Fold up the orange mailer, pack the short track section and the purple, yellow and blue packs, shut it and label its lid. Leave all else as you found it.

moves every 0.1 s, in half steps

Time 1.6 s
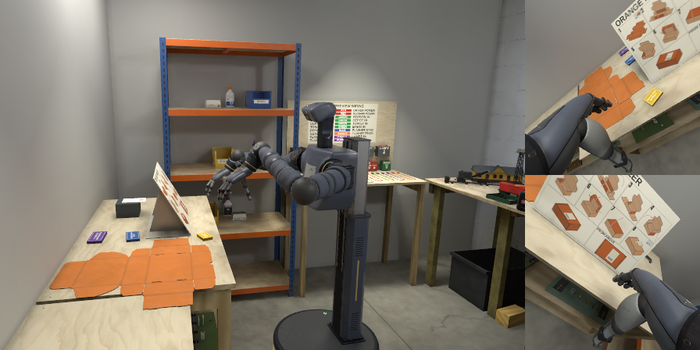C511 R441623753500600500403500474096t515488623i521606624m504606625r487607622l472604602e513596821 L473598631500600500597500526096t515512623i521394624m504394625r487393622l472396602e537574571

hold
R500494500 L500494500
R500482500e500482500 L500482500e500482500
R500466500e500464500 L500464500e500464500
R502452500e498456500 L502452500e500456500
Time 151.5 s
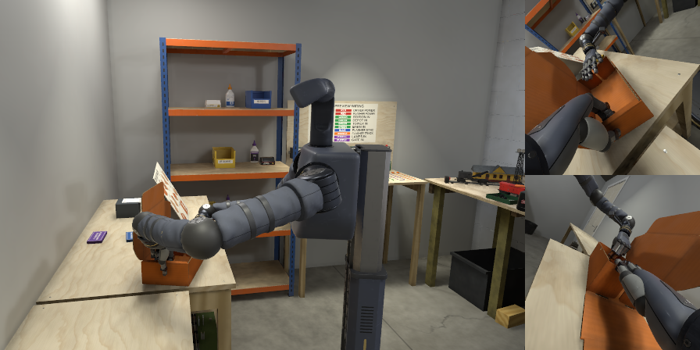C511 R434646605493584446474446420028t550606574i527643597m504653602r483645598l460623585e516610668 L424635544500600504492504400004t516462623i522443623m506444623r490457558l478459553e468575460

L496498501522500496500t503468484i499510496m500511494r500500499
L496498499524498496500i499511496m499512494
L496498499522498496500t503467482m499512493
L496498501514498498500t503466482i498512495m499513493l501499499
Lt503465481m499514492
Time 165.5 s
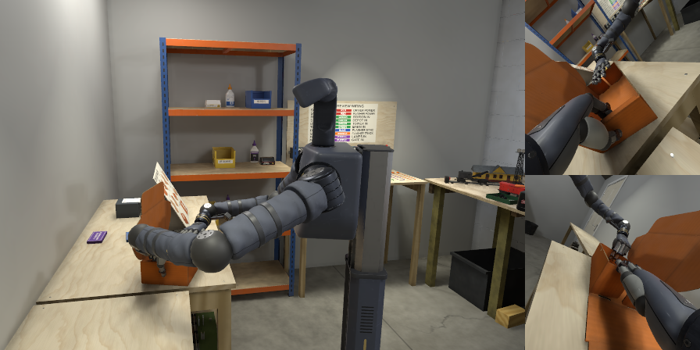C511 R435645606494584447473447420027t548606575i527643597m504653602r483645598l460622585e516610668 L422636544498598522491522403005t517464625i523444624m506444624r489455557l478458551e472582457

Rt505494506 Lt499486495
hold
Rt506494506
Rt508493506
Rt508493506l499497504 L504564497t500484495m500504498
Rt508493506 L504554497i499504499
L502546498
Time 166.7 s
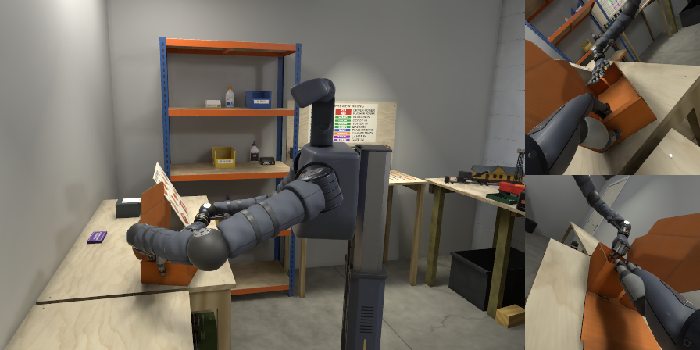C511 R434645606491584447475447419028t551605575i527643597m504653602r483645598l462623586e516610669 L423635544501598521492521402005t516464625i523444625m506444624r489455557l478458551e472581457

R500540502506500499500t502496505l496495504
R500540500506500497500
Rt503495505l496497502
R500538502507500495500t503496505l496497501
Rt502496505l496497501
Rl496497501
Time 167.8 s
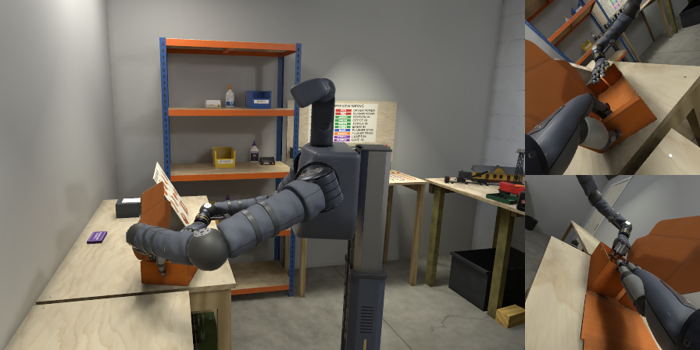C511 R434645606490585448476447419027t547607574i527643597m504653602r483645598l460621587e517610668 L423635544501598521492521403005t516464625i523444625m506444624r489455557l478458551e472581457

R500512500t503496505l497498498 Lt500493498i500502499m500502499
R498502500t503495505l499500498 Lt500501500i500499500m500499500r500500501
R500502500t503495504l502501500 Lt500502500i500498500m500498500r500500501
Rt505496503l502502500 Lt500502500i500497500m500497500
R498508502t503497503l502502501
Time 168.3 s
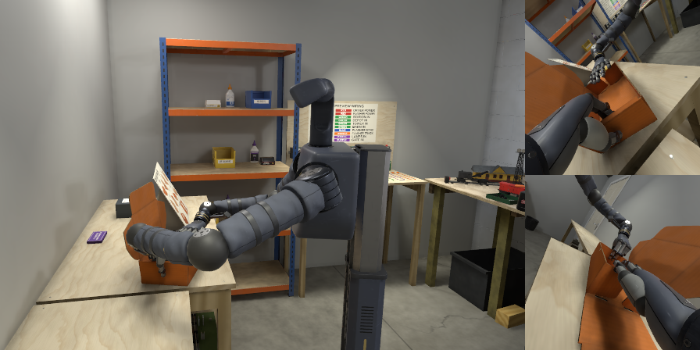C511 R434644606491585449475448418030t551603577i527643597m504653602r483645598l459622585e516609669 L423635544501598521492521403011t516467625i523442625m506441624r489455557l478458551e472581457

Rt503498503l501500501 Li500499500m500499500
Rt501499502l501501500
Rt499500501 Li500501500
Rt499499501l500501499
Rt500499500
Rt500499500
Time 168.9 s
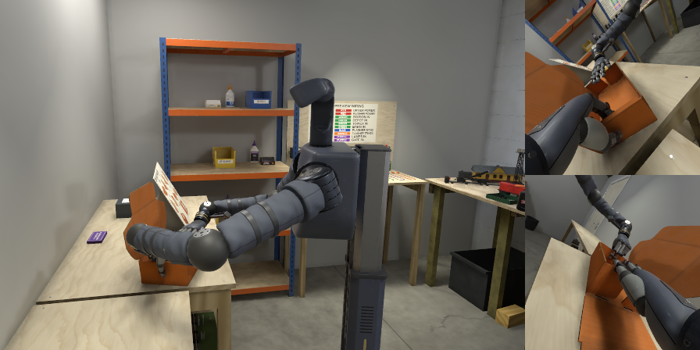C511 R434644606491586449475449418030t551603577i527643597m504653602r483645598l460623585e516609669 L423635544501598521492521403011t516467625i523442625m506441624r489455557l478458551e472581457

Rt499501500 L500524500
Rt501500500 L500530500
Rt500501500 L500536498t500500499
Rt497501499 L502542498
R496508499 L502548498r500500501
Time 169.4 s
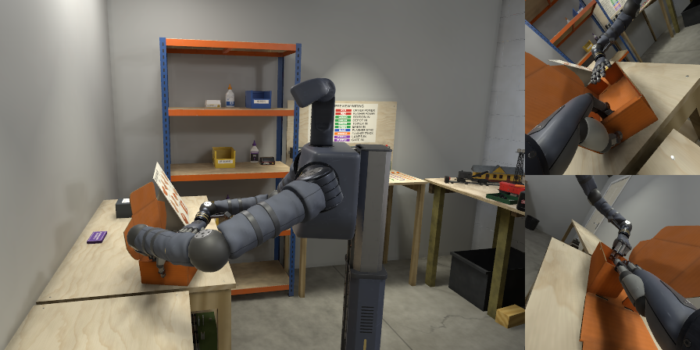C511 R434644606491586449475449418028t551605575i527643597m504653602r483645598l460623585e516609669 L422636545500597522492522403012t516468624i523442625m506441624r489456556l478458551e472582457

Rt499500500 L501552496
Rt499500500 L501552496t500498500
L501552494
Lr500499502
Lt499497500
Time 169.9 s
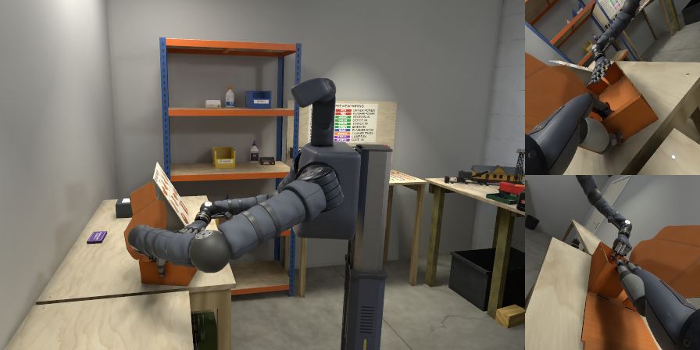C511 R435645606491586449475449418027t548606574i527643597m504653602r483645598l460623585e516609669 L422636545498597523492522403013t516469625i523442625m506441624r489456556l478458550e472582457

Rt501500501
Lt499496500
Lr500499503
R491498497t502499501 L501542496
R493488495t502498501 L501528496t499495499i501499501m500500501r500502507l501502504
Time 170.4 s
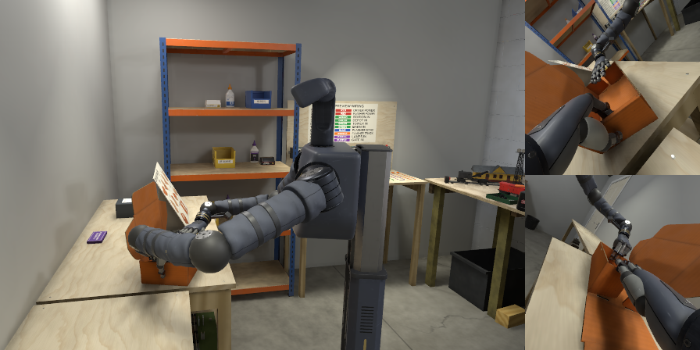C511 R435644606491586449475449418027t549606574i527643597m504653602r483645598l460623585e517609669 L422636545498597522492522403011t516468625i523442625m506441624r490455557l478458551e472582457

R491468495t503499501e498482514 L501518496t499497499i501502501m500503501r500504510l501503509
R494444499t505499500 L502508498i501503501
R499438508 L502508489i500505500m500505500r500502506
R506446521 L502510475t501489496i499506497m500505497
R507450527t501500500 L505510457t503473489i497514494m499513493r500500499l501499498
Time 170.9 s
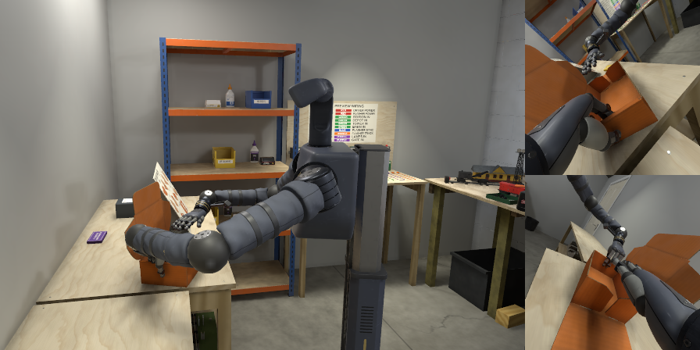C511 R435631607491586450475449418030t556603575i527643597m504653602r483645598l460623585e517604675 L422635542501598521492521403007t515465624i524444626m507442626r490459564l478461559e473582455

R508450525t499501500 L505510446t506460478i496518490m498519488r500500497e516494475
R507466517t500500499 L507510442t507459477i496518491m498521488r500500497e518492473
L504510440i494520490m498521487r500499497l501500497
R498500500 L505510446i492517492
Rt499501500 L505510455r500499497
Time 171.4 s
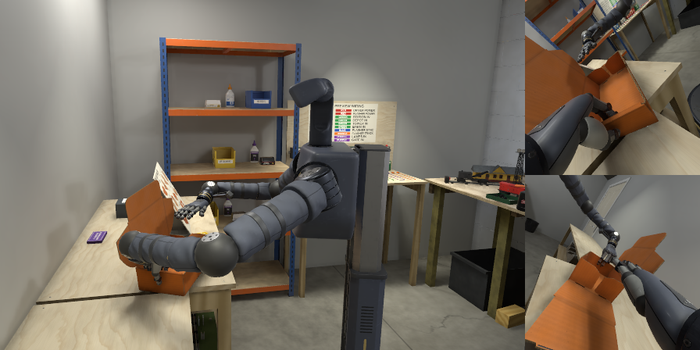C511 R436623611491586450475449418030t557603574i527643597m504653601r483645598l460623585e518600678 L424635528502598521492521403003t514462624i525445625m506443625r490458560l479461555e479580448

L501508469i495519491m499521488r500499497l500500498
Rt499501501 L502508486i496521490l500500498
R500502500t499500500
Rt498501500 L502508500i499523489r500499498l500499498
Rt495502500
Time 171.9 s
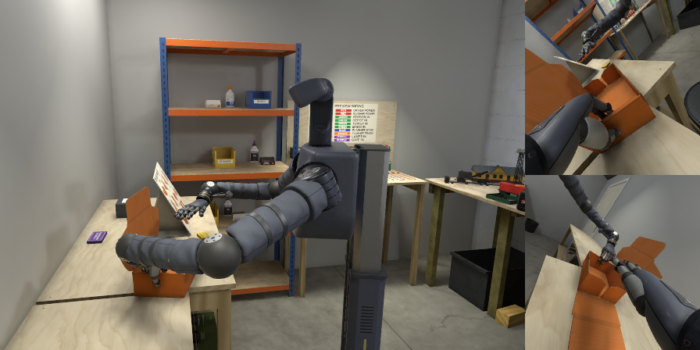C511 R436624611491586450475449418030t557603574i527643597m504653601r483645598l460623585e518600677 L424635524503598521493521402003t516461623i526443626m505444625r490457557l479460553e480580446

Rt499500500
Rt498501500
R500500498t502499500 Ll500499499
hold
hold
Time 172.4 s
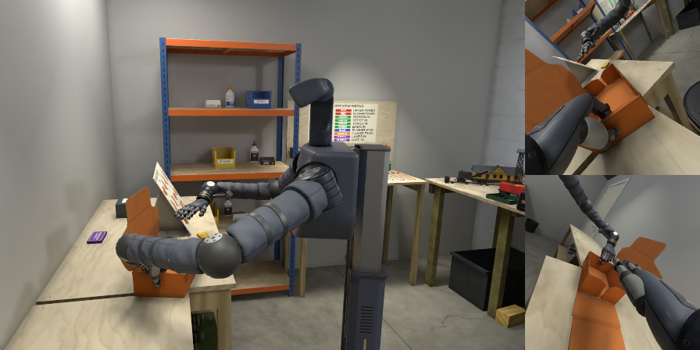C511 R436623611491586450475449418029t555604574i527643597m504653601r483645598l460623585e518600678 L424636524503598521492521402003t515461623i522443626m505443625r490456556l478459551e480580446

R500502500 L500506500t504466481i497521490m500518490
L500504500t502483493i499510496m500509496
Lt500501500i499500500m499500500
Lt499501500i498498500m499498500
Lt499503500i499497500m500497500
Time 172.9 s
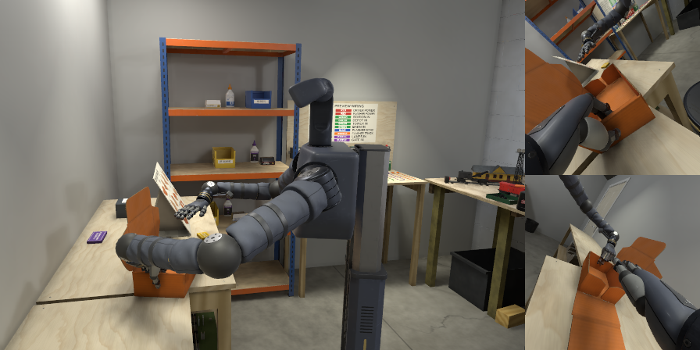C511 R436624611491586450475449418029t555604574i527643597m504653601r483645598l460623585e518600678 L424635524503598521492521402007t515463624i523441626m504442626r490456556l478459551e480580446

Lt500503500i499496500m500496500
Lt500510500i500491500m500491500r500501502l500501501
Lt500512501i500491500m501491500r500503507l501502505
Lt500509501r500502506l501501504
Li501498500r500502509l501501503
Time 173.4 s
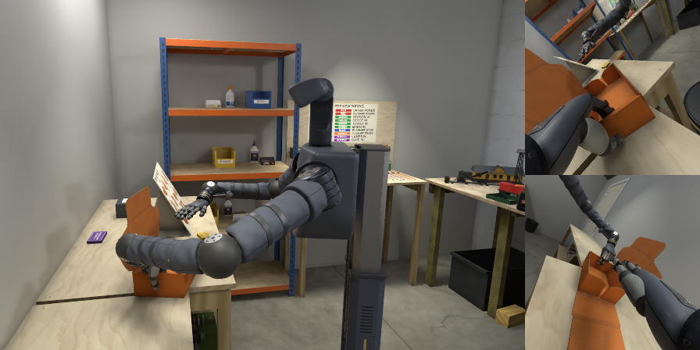C511 R436624611491586450475449418029t555604574i527643597m504653601r483645598l460623585e518600678 L424635524503598521493521403028t515474624i523431626m505432626r490459561l478460555e480580446

Lm501499500r500501509l500499503
Rt503498501i499498502m500499502 Lr500501508l500500503
Rt519481512i496491510m500479517r500492508l500498502 Lr500500508
Rt522452530i492479519m499432523r502454523l501483513 Ll500500502
Rt501424545i491470522m501399492r505410506l510441515
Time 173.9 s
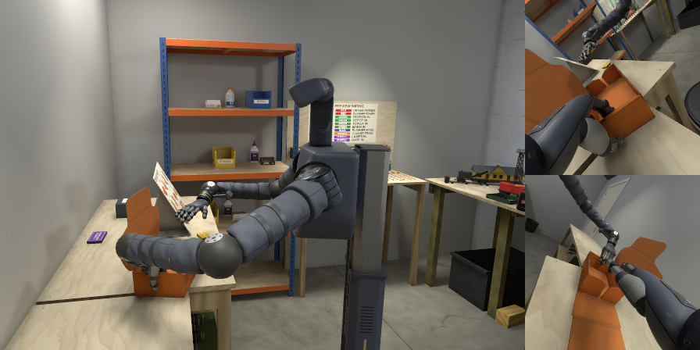C511 R436624611491586450475449418029t572588585i523635606m504629620r483632608l460619589e518600678 L424635524502598521493521403030t515476625i524431626m506431626r490461568l478460558e480580446

Rt457408541i492470518m503414456r507408467l517421486 Ll501501502
Rt441427523r506441449l515437463
Rt456459507m501490473l512472462 Lr499499503
Rt481480497m500499492l506496483 Lr499499502
Rt491492497r500500494l502500494
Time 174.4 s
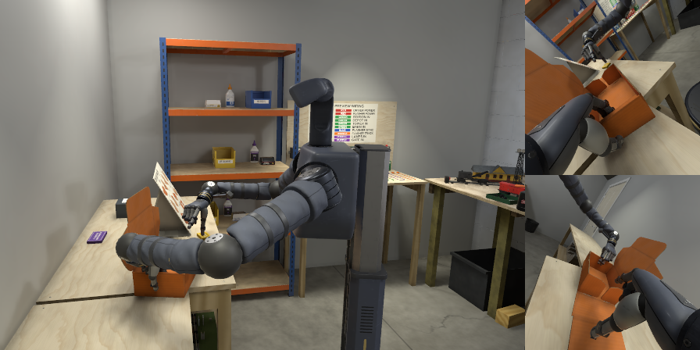C511 R436624611491586450475449418067t521493625i515605624m506543576r490540570l478538564e518600678 L424635524502598521493521403030t515476625i524431626m506431626r490461569l479461560e480580445

R493500505502504500500t494507500i500492502l501501496 L507496505495498497500t500507500i500493500m500493500r500499501
R482500513508512497500t495514500i500489502 L514468510489494498500t500513500i500487500m500487500r500499501
R477500520513518494500t498515497i500488501 L514450510486492500500r500499499
R475500522515518493500t499512491i500489495 L513454504484490501500r500500498
R475502520513518494500t501513483i500490491 L512464498484488499500e498460490
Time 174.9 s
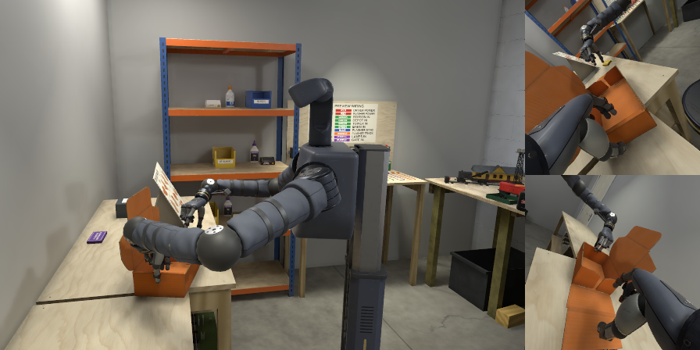C511 R431624615489590458464457417046t515506621i515591625m506543574r490540566l479539560e517597679 L426627525501599512499512401054t515488625i524419626m506418626r490460569l479461560e480574443

R475508518513518494500i501487483 L508466497486488498500r500500498
R477514518513520494500t500505491i501490486 L505468517488486502500r500500498
R479518518515520495500t499502499i500498500 L501472553494478503500
R482520515515518495500t501512497i501492501m500500498r500500498l500500498 L498490577499472504500
R484524513513518494500t500503499i500498498m501500500r499500500l500500499 L499516583499472506500
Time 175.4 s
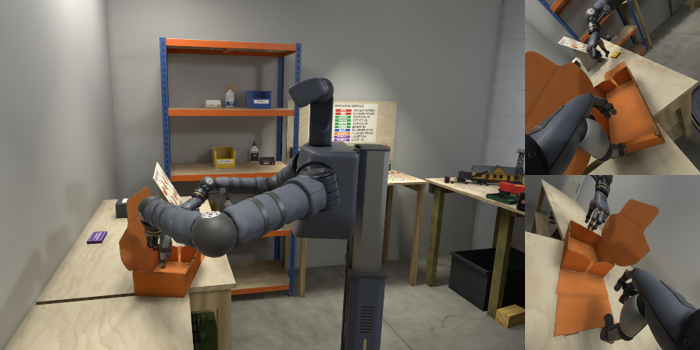C511 R425628620489595472447470420028t516518608i515578614m506543574r490540566l479539560e515594680 L427620534499600503517504402056t515489625i524418626m506418626r490460567l479461560e477567445

R486528510513518494500t501511497i502487491m500500498r500500498l500500498 L499542571499472506500
R489532506513518494500t501515495i503483488m500500497r500500497l500500497 L500564551501472506500e480514528
R492532501515518495500t500497500i500502499m500500501r500500501l500500501 L501580530501470508500e491524518
R494532499515518495500t499490501i498510502 L503586516499470508500e500546514
R496532501513518494500t499486503m500500502r500500502l500500502 L503568506501478506500e506544509
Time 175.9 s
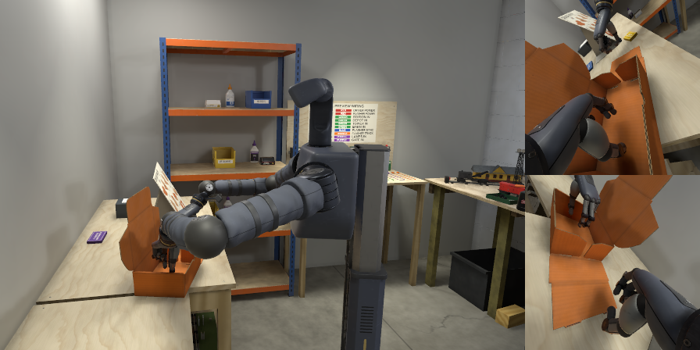C511 R422637623491599487433484428018t516524606i517570606m506543573r490540565l478539559e514594679 L427637546492600501543505410056t515489625i524418626m506418626r490460567l479461560e472573453

R496534501510514496500i499506501m500500501r500500501 L500534502
R498526498508508499500l501500500
R502514498504504497500
R500502500
hold
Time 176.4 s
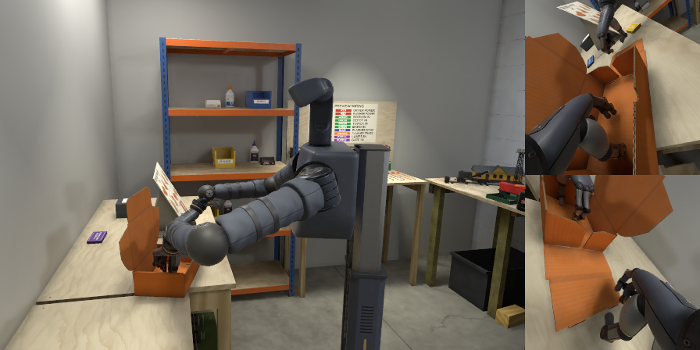C511 R422642623493599493427490433027t516517607i516576607m506543574r490540566l479539559e513595678 L427642547490600502547506412056t515489625i524418626m506418626r490460567l479461560e473576453

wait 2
L502500500
L504498499
L504496497
L502498498
hold
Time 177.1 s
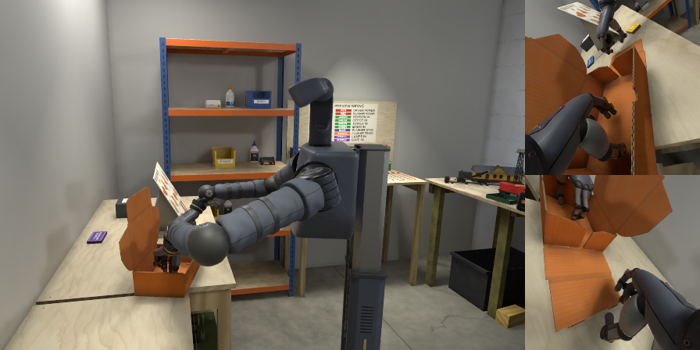C511 R422642623493599493427490432027t516517607i516576607m506543574r490540566l479539559e513595678 L427641546490600502547506412056t515489625i524418626m506418626r490460567l479461560e473576452

hold
R502504500 L500502502
R504518499500500502500 L500512500
R506532499 L500524500
R503530495e502506498 L500528500
R499522494 L502532498
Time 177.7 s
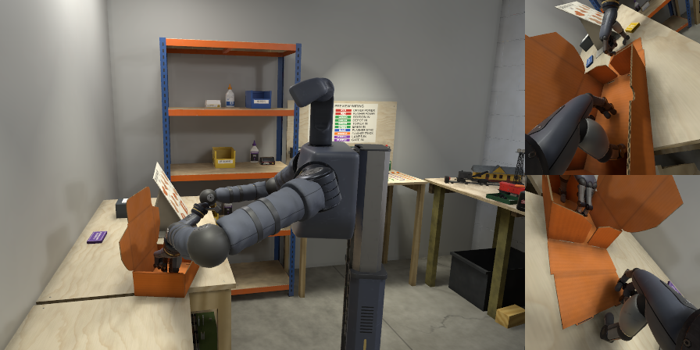C511 R423647622492599493427489432027t516517607i516576607m506543574r490540566l479539559e514597678 L427643547490599502546506412058t514491624i524418626m506418626r490460567l479461560e473577453

R494512491 L501534496
R496506487 L499534494500498498500t503497501
R495506483
R495506485 Lt505496501
R496506487
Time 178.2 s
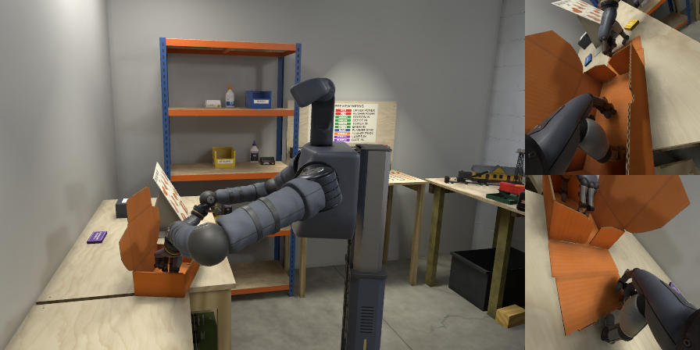C511 R423648620492599493427489433028t514516607i516576607m506543574r490540566l479539559e513597677 L427643547491600499547503412058t512491624i524418626m506418626r490460567l479461560e472577454

Rt502501499 Lt506495501
Rt503502499 Lt506494501
Rt504502499 Lt507494501
R496504490t505502499 Lt507493501
R496494488496500503500
R496482488493500507500t506502499 Lt508493501
